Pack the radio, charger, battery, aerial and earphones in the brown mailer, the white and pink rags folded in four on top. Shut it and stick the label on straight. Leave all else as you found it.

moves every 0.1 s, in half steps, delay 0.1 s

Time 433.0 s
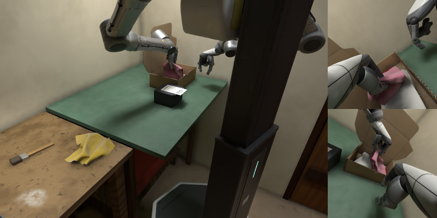C530 R564604552496600504433494574019t514526634i516576635m507547580r489543572e664544498 L519605568507599513455515412000t517461634i518444634m507451568r489454560e457540466

L484520470493500504500t503471488
L484520470493500504500t503471488
L486518472493500504500t503471488
L487514473492500503500t503471488
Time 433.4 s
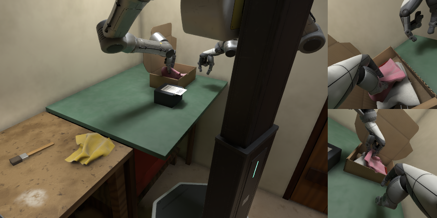C530 R564604552496600504433494574019t514526634i516576635m507547580r489543572e664544498 L515610562503600508454509412000t517460634i518444634m507451568r489454560e455541464

L490512479t503471488i505524488
L493508484496500501500t503471488
L496504487t503471488
Lt503471487
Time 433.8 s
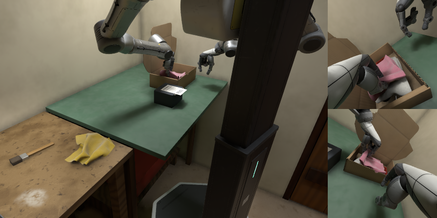C530 R564604552496600504433494574019t514526634i516576635m507547580r489543572e664544498 L513612558502600505454505411000t517460634i518444634m507451568r489454560e453541463

Lt503471487i505525487
Lt503471487
Lt503471487
Lt504471487
Lt504471487
Lt504471487
Lt504471487
L500502497507500499500t504471487
L499510499518500493500t504471487
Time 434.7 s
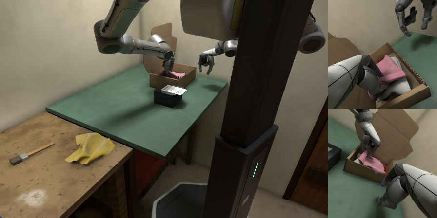C530 R564604552496600504433494574019t514526634i516576635m507547580r489543572e664544498 L514612558503600507454507411000t517460634i518444635m507451568r489454560e453542461

L497512497520500489500t504471487
Lt504471487
L499500496504500499500t504471487
Lt504471487
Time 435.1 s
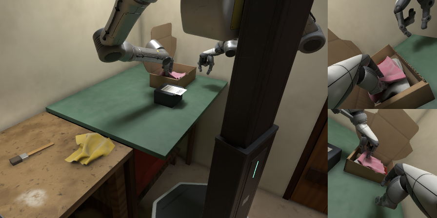C530 R564604552496600504433494574019t514526634i516576635m507547580r489543572e664544498 L513614558508599515455517413000t517460634i518444635m507451568r489454560e454547456

Lt504471487
Lt503473488i504523488
Lt501485494i502511495m500500502r500501504
L500498497t499502499i499493500m500502508r500503507
